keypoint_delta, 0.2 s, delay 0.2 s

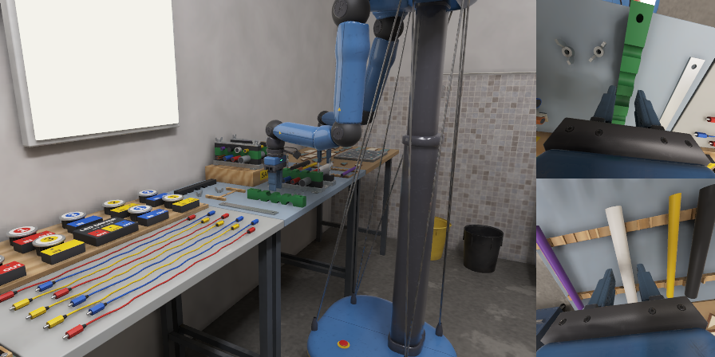R 291 394 2028, 0 100 0, -86 0 51, 40. L 26 391 1488, 0 100 0, -52 0 -86, 35. Base. Camera 456, 0 23 97, 100 1 0

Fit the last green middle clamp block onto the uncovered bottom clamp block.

R500500500 L500505502500499499500499499 B500500500
